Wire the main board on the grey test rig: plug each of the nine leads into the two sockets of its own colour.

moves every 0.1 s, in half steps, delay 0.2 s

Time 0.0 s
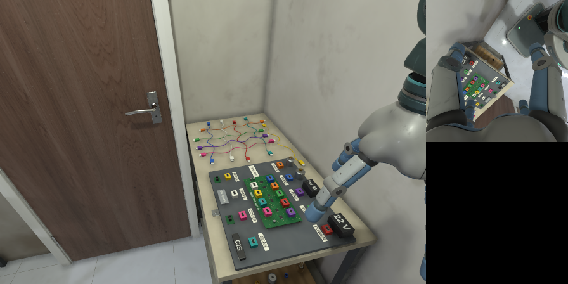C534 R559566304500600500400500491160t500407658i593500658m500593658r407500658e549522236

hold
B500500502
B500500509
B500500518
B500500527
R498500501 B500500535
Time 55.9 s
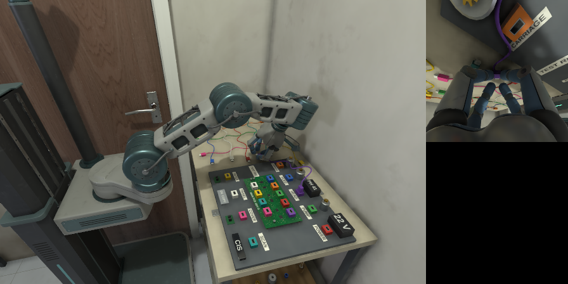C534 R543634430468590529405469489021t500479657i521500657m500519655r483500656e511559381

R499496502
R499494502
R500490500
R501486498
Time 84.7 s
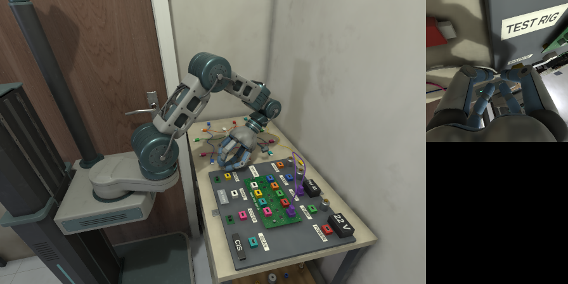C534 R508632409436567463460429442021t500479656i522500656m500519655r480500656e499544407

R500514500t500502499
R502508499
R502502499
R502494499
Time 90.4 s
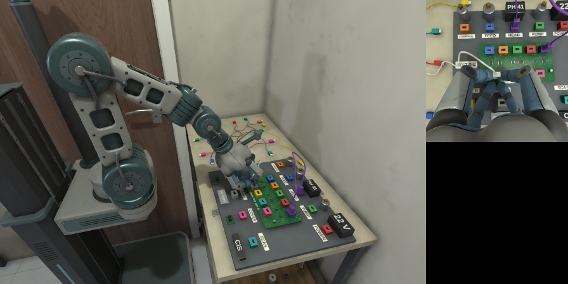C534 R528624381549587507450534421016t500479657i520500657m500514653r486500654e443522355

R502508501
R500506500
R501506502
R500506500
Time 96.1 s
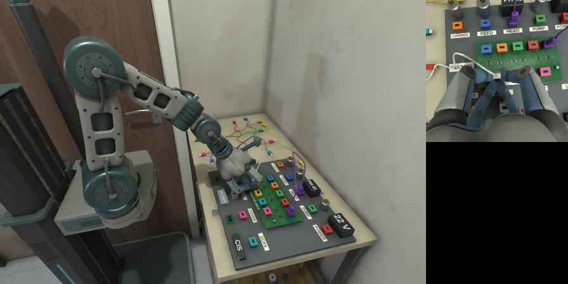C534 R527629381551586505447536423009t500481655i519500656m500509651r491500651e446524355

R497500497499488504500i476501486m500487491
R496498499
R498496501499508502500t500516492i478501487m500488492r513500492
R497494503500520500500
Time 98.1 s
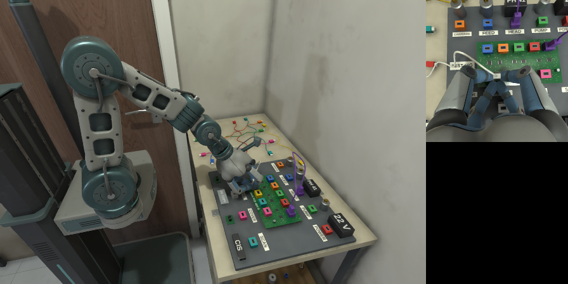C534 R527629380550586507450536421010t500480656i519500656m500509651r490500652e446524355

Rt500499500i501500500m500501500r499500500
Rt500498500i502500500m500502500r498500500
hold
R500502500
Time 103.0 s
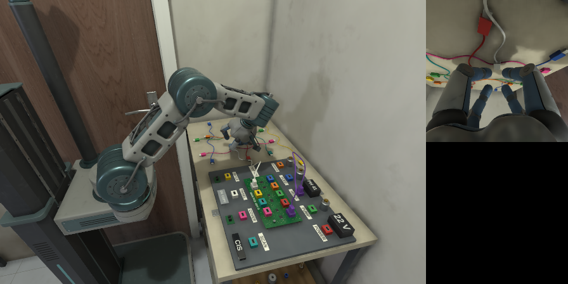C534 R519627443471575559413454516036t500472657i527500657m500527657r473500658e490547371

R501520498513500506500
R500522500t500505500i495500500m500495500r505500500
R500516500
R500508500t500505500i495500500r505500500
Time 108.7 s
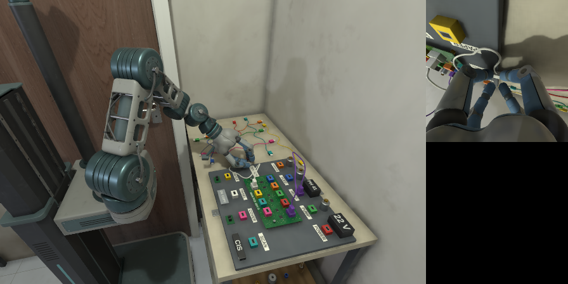C534 R530631415573567489534478592021t500478657i521500656m500518655r482500656e455535390

Rt500502499i497500499m500499500r501500500
R501512502t500503499i496500498m500498499r503500499
R501504502
R499496502i495500498
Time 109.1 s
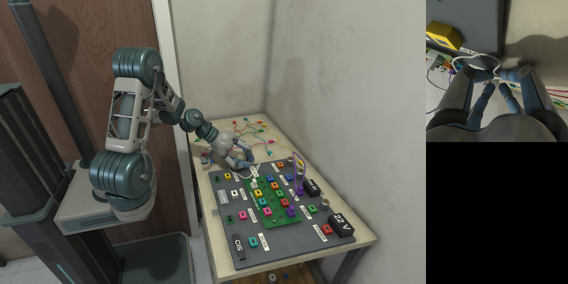C534 R530632414576564491531476592020t500480656i522500657m500519656r481500656e455535391

R500486500
R500478500t500502499i496500498r499500500
R501476498i497500499m500501501
R500480500
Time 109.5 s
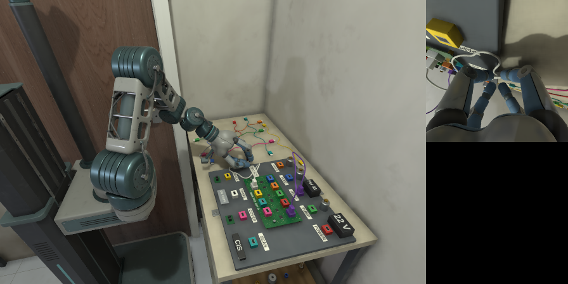C534 R530629415575565491531476592018t500479657i522500657m500517655r484500655e455533389

R500488500t500501500
hold
hold
hold
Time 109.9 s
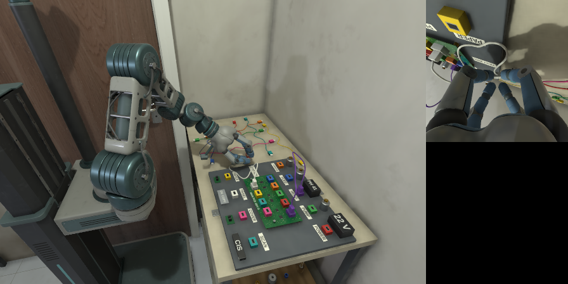C534 R530627415575565491531476592020t500479657i522500657m500518656r483500655e454532387

Rt500503499i495500498m500498499r501500500
Rt500505498i493500497m500496498r503500499
Ri492500497r504500499
Rt500505498m500496499
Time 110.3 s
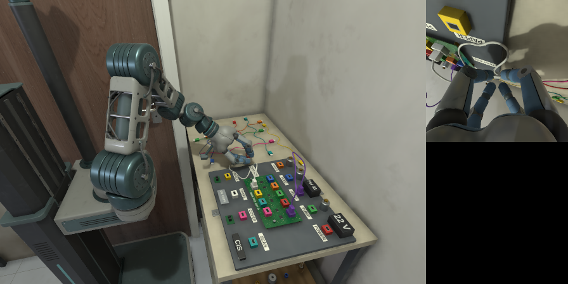C534 R530627414575565491531476592018t500479657i522500657m500517655r484500655e454532387

Ri492500497
Rr501500499
hold
hold
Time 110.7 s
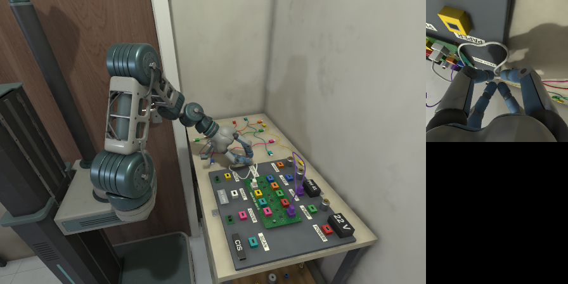C534 R530627414575565491531476592014t500480657i522500657m500513654r487500654e454532387

R502480494509508511500
R502460486521516520500
R495446474537532516500t500505498i491500496m500499499r501500500
R489442464550548508500
R485442458555558503500
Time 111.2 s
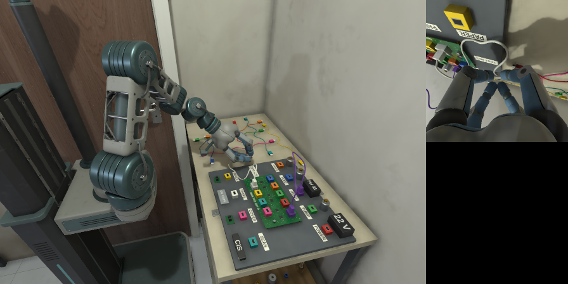C534 R529620412568573493545467583014t500480657i522500657m500513654r487500653e452528376

R485446456555560503500t500506497i489500495m500497498r503500498
R485456456555560503500t500508496i487500494m500495497r505500497
R483468458553560504500t500509496i485500494m500494497r506500497
R481484457553560504500t500510495i483500492m500493496r507500496
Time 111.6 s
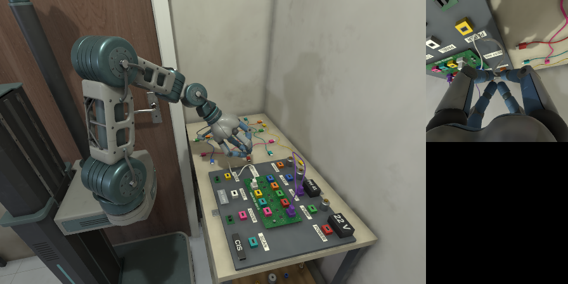C534 R527610404563577495570445545012t500481656i521500657m500512653r488500653e444524362

R480498459553562504500t500511495i482500491m500492496r508500496
R480504461550564506500
R479506463550564508500t500510495m500492496
R479506463548564507500
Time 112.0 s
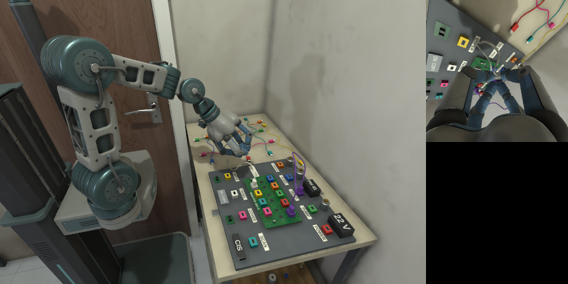C534 R522607395559581498580441488010t500481656i521500657m500510652r490500652e437523354

R477506463548564507500e463500484
R477506464547566509500
R476504468547566509500
R479506469545566508500
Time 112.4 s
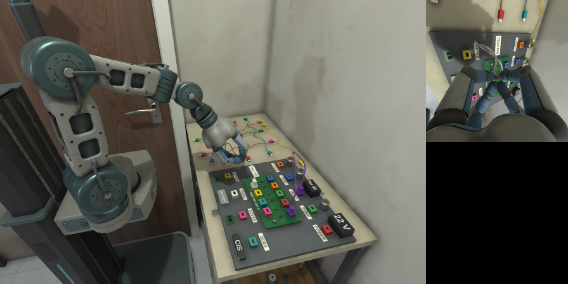C534 R518609387553585500564460435009t500482656i521500657m500510653r490500652e430523350

R479510469543568510500
R477520471542568512500
R478532473542568512500
R478542475540570511500
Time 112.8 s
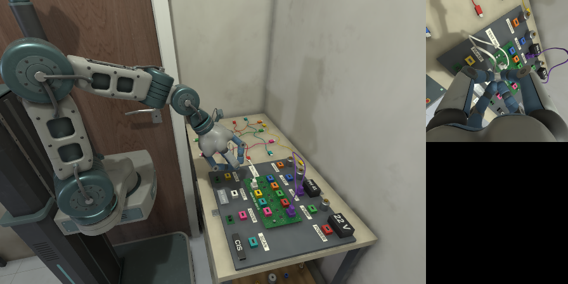C534 R513610381548588503525490404009t500482656i521500657m500510653r490500652e425523347

R480546476539570511500
R480548476538570513500
R483542479536566512500
R489526487523542508500
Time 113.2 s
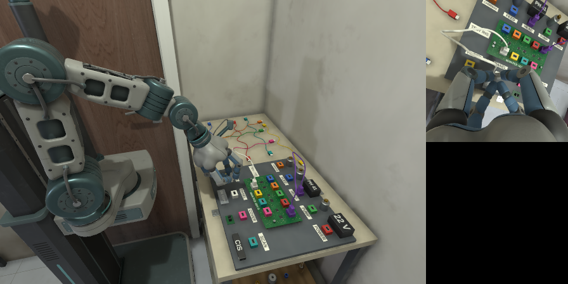C534 R508621375542591507468522408009t500482656i521500657m500510653r490500652e424523348

hold
R500500500502502501500t500507496i484501492m500495497r505500497
R500500500500500500500t500504498i490501495m500501500r499500500
Rt500502499i492501496m500503501r497500501
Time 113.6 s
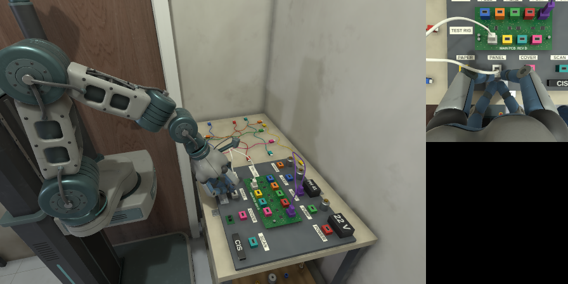C534 R506624373540591508451529418009t500482656i521500657m500510653r490500652e425523348

Ri492501496
Ri492501496
Ri492501496
hold
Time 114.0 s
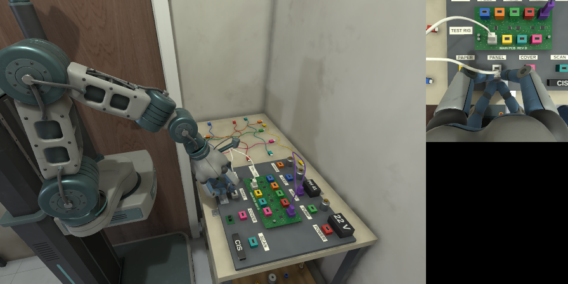C534 R506624373540591508450529418014t500480656i521500657m500513654r487500653e425523348

R506502502501500498500
R517506505500502494500
R523508506500504492500
R521510506500504492500
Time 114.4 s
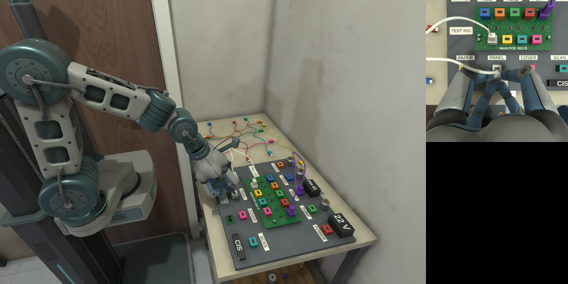C534 R508625374542591508451530418014t500480656i521500657m500513654r487500653e426523348

R513508504500502494500
R508508502
R504508501
R502508501
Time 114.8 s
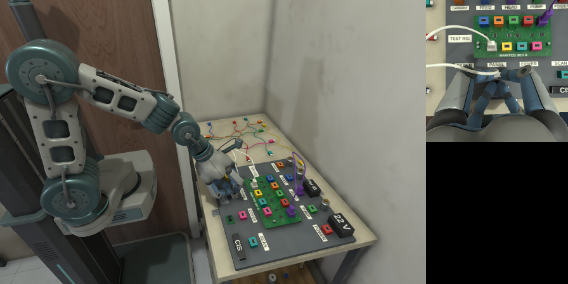C534 R512626375546589507451532419014t500480656i521500657m500513654r487500653e429524350

R500506500501500498500
R500506500
R500506500
R500506500
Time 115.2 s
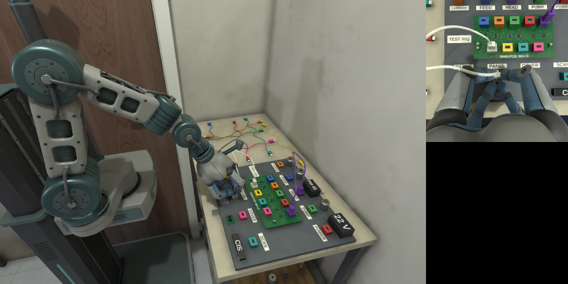C534 R512628375546588507451532419014t500480656i521500657m500513654r487500653e430524350

R500506500
Rt500505499i491501497m500499500r501500500
Rt500506498i489501496m500497499r503500499
Rt500507497i487501495m500495498r505500498
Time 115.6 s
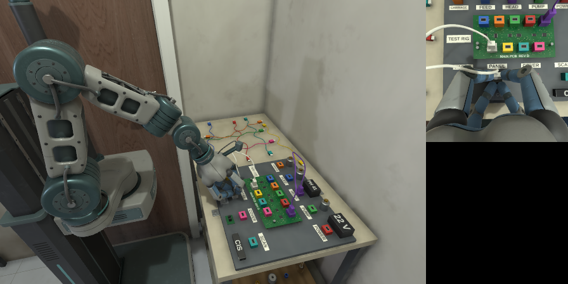C534 R512629375547588508451533419014t500480656i521500657m500513654r487500653e431524350

Rt500508496i485501493m500493497r507500497
Rt500511494i480501490m500490494r510500494
R496502501499502502500t500513494i477501488m500488493r512500493e496504507
R494502500499504502500t500513494i477501488r512500493
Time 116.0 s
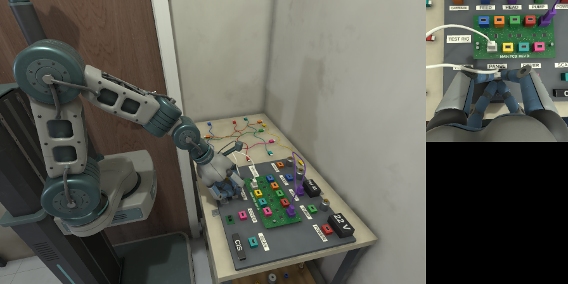C534 R512629375547588508451533419011t500481656i521500657m500511653r490500653e430524350

R492502500499504502500i478501488m500489493
R492504500500504500500i478501488
R492504500
R492504500499502502500
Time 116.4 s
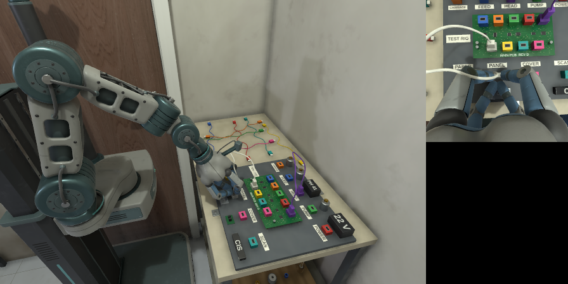C534 R511628375547588506449532420009t500482656i521500657m500510652r491500652e429524351

hold
hold
hold
R494506498499504502500
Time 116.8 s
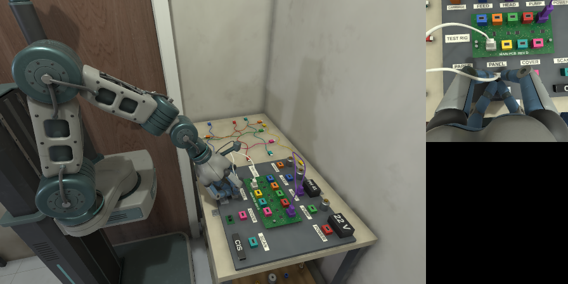C534 R511628375547588505448532421009t500482656i521500657m500510652r491500652e429524351

R492506498499506502500
R494506500499510502500
R495506503499510502500
R495506503499504502500
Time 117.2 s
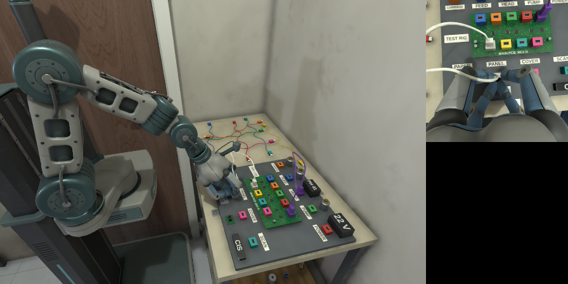C534 R510629375547588504445533423009t500482656i521500657m500510652r491500652e429524352

R496506501499494502500t500513494i477500488m500488493
R496508499501488502500
R497508497501488502500
R497508497499498502500
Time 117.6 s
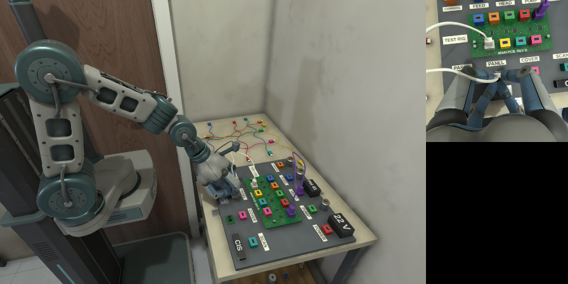C534 R510629375548588504447533422009t500482656i521500657m500510652r491500652e429524352

R496508499499506504500
R496508501
hold
hold
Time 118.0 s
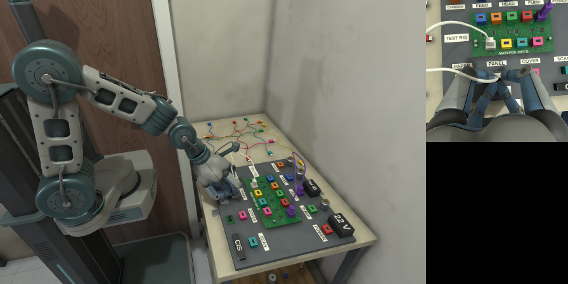C534 R510629375547588504446533422009t500482656i521500657m500510652r491500652e429524352

Rt500517490i470500482m500482488r518500488
R496510501t500518490i469500481m500481487r519500487
R496514501
R496514501
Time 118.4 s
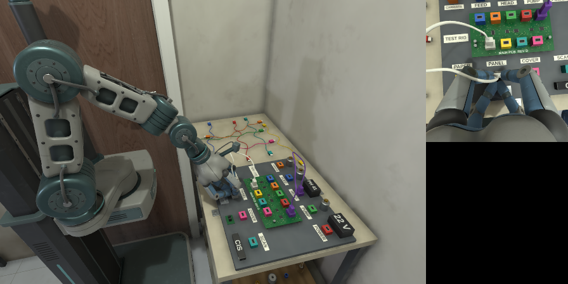C534 R510629375547588504446533423008t500482655i521500657m500509652r491500652e429524352

R496514501
R496514501
hold
hold
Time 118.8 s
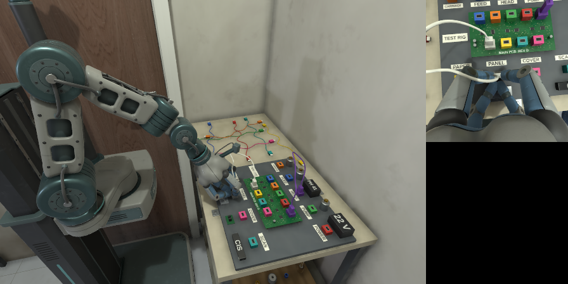C534 R510630375548588504446533423007t500483655i521500657m500509652r491500652e430525352

R496506499499494504500t500517491i470500482m500482488r517500488
R496502499499486504500t500516492i471500483m500483489r516500489
R496500499499488502500
R498498499t500515492i472500484m500485490r515500490
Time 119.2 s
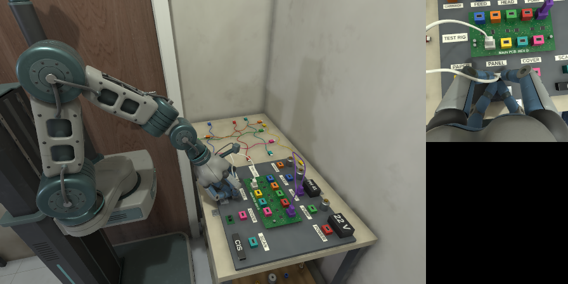C534 R510630375547588505448533421008t500483655i521500657m500509652r491500652e429524351

R498496501501508502500
R497494503501520502500
R496494505500520500500i473500485m500485491r514500491
R499496504500512500500t500515492
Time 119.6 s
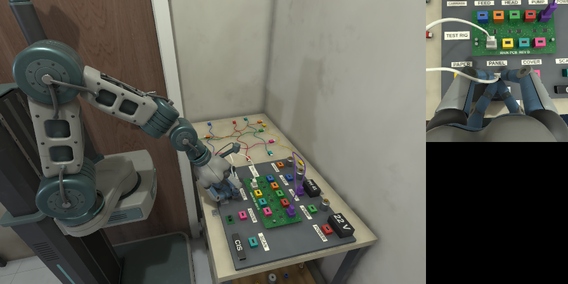C534 R510630375546588505447532422008t500482656i521500657m500510652r491500652e429524352

R498496501500500500500
R498496499500490500500
R498496499500490500500
hold
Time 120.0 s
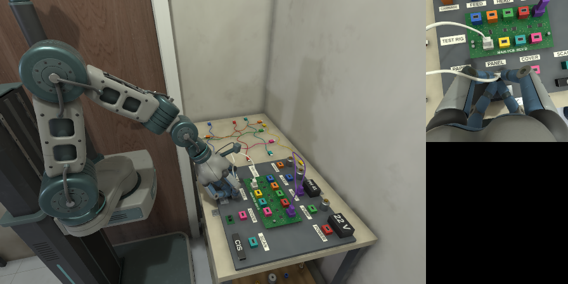C534 R510630375546588503444532424008t500483656i521500657m500510653r491500652e430524352

hold
R498502501
R498510499500502500500
R498514501
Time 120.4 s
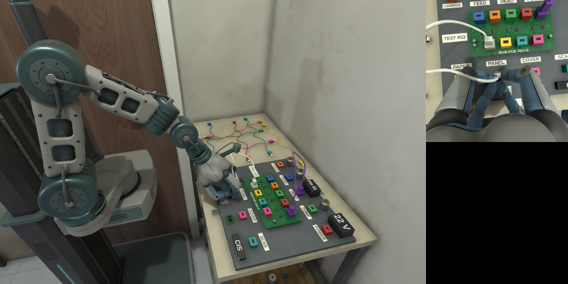C534 R510630375547588504445532423008t500483656i521500657m500510653r491500652e430524352

R498516501499502502500
R496516501
hold
R498508499
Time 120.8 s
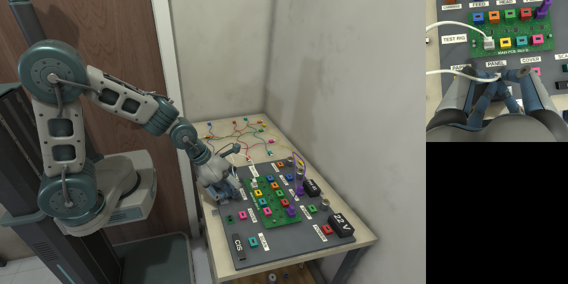C534 R510630375548588503444533424007t500483655i521500657m500510653r491500652e430524352

R498502499
R498500499499500512500
R500500500499500520500
R500500500499500527500
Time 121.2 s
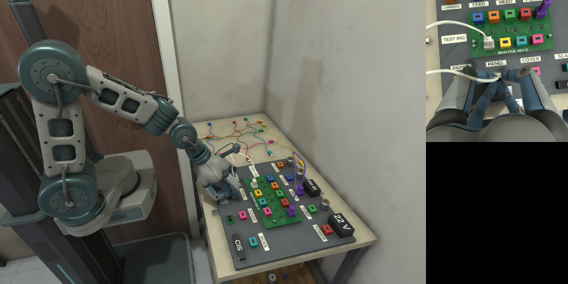C534 R510630375547588503444532424007t500483655i521500657m500510653r491500652e431525352

R500500500499500525500t500514493i473500485m500486491
R498500499500500516500t500509495i480500489m500492495r507500495
Rt500499500i493500496m500505501r494500502
Rt500493502i502500500m500514505r485500505
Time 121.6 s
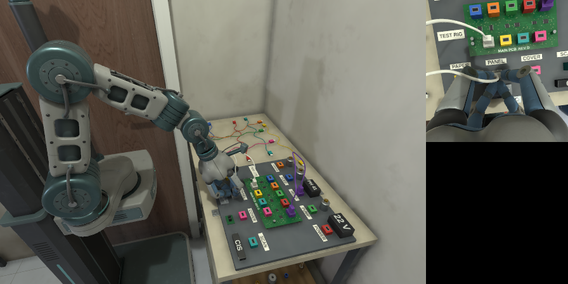C534 R510629375533594502439523424008t500483655i521500657m500510653r491500652e435525352

Rt500492502i503500500m500514505r485500505
R500502500t500493502i503500500
R500500500m500508502r492500502
R494486500t500499500i502500500m500508502r493500502
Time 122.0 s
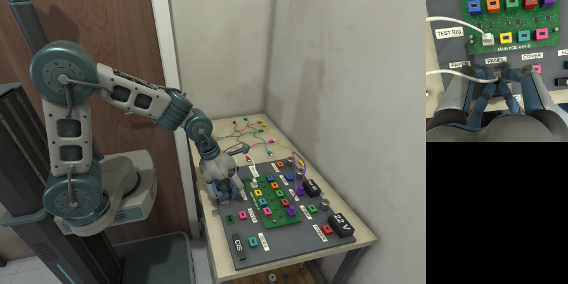C534 R510629375531595502439522424025t500475657i525500658m500520656r480500656e435525352

R484468498t500498500i502500500m500510502r490500502
R478452498500498500500t500499500m500506501r495500501
R479450502498492499500m500502500r498500500
R500456529490468499500m500499500r501500500
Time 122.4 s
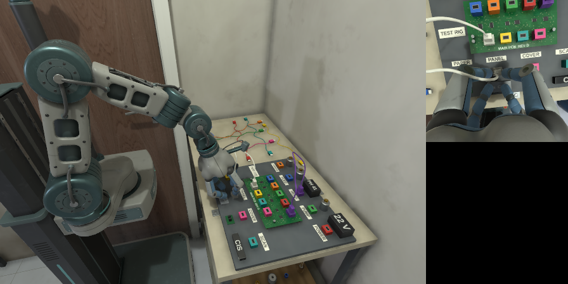C534 R507623375531595502440522423037t500473658i527500658m500529658r471500658e430524350

R525462559482440497500
R545464579474420495500
R551464587473412493500
R555468594471410492500
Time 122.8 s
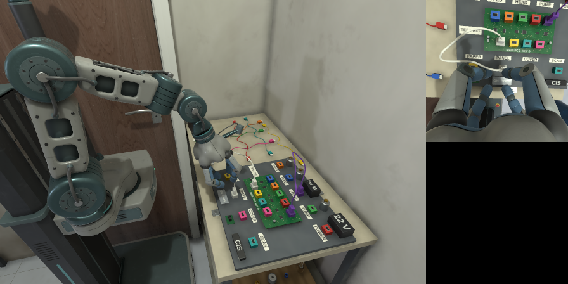C534 R510615385532595503473513405036t500473658i527500658m500528658r472500658e432523351

R556476596469408491500
R556486596470408490500e563514551
R557492595470410490500e561518556
R556496596470412490500
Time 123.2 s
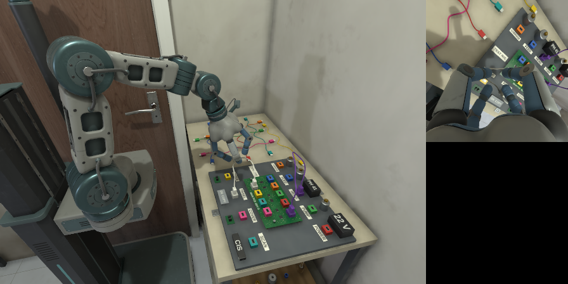C534 R520610402535594505531494405036t500473658i527500658m500528658r472500658e445525360

R558496599470414488500
R556496598468414487500
R552496597468416487500
R551496599468418487500
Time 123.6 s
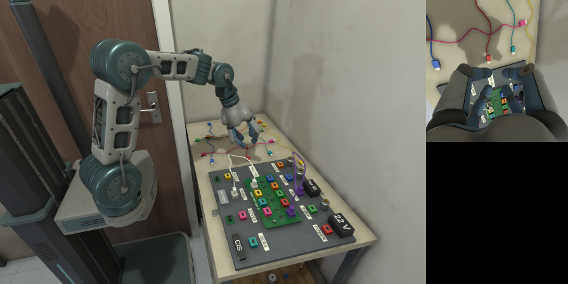C534 R533608426538592508583470453036t500473658i527500658m500528658r472500658e459528373

R551498599468418487500
R549508601468420487500
R546522598469422485500
R542538595469426485500
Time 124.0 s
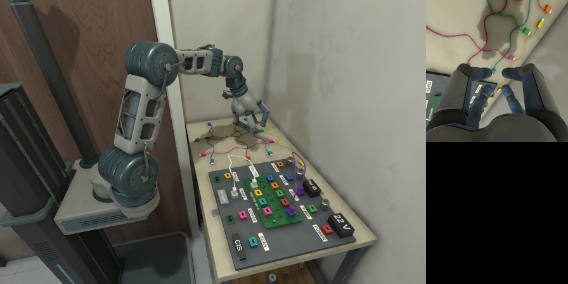C534 R544609447540591510590459514036t500473658i527500658m500528658r472500658e470533389

R540548590471430486500e541546576
R536554587471434486500
R534550580473438486500
R527542568478446490500
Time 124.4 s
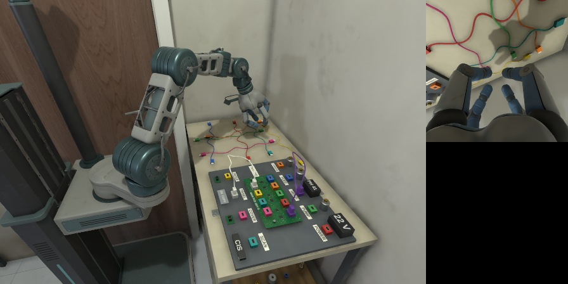C534 R551616464543590512569459560036t500473658i527500658m500528658r472500658e479542406

R521534553482458491500
R513520528489476493500
hold
hold
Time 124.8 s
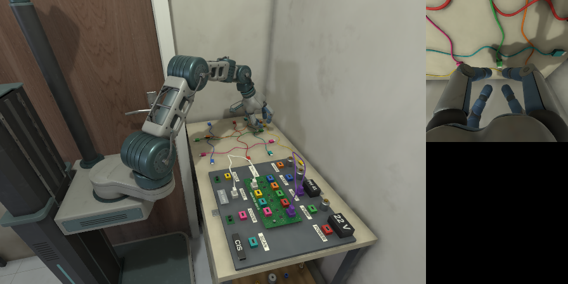C534 R556625478545588513539467586036t500473658i527500658m500528658r472500658e483548417

hold
hold
R498506499503500488500
R499512498509500475500
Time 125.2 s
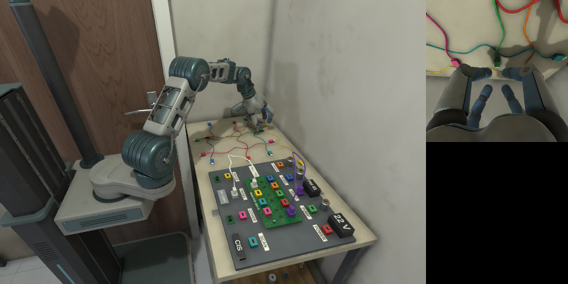C534 R556625478545588514538467586036t500473658i527500658m500528658r472500658e483548416

R497516497510500470500
R497516495509500469500
R497516497507500473500
R497518497506500479500
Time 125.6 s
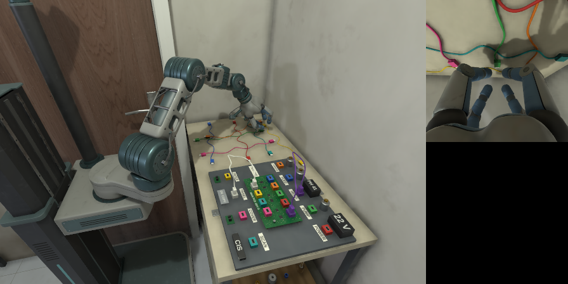C534 R556628478561577519531455584036t500473658i527500658m500528658r472500658e478548414

R499520498504500487500
R500522500t500506500i495500500m500494500r505500500
R500518500
R500512500t500506500i495500500m500494500r505500500
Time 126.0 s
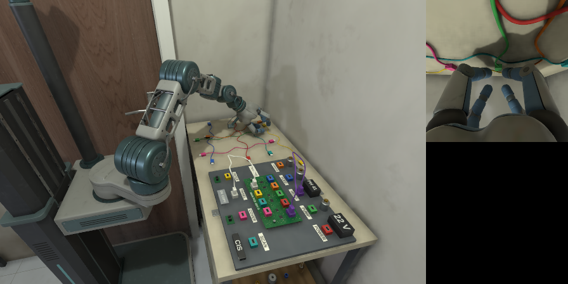C534 R556631478569569522526449582036t500473658i527500658m500528658r472500658e476550415

R500508500t500502499i497500499m500497499r503500499
R500506500t500503498i496500498m500495498r505500498
R501508498
Rt500504499i496500499m500496498r504500499
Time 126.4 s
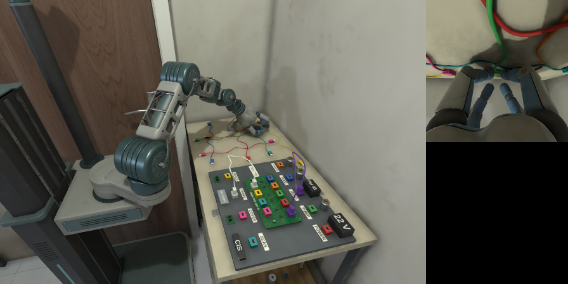C534 R556633478569569522526449582023t500479657i522500657m500521657r478500657e476551415

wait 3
R501504498
R501502498
hold
R501500498
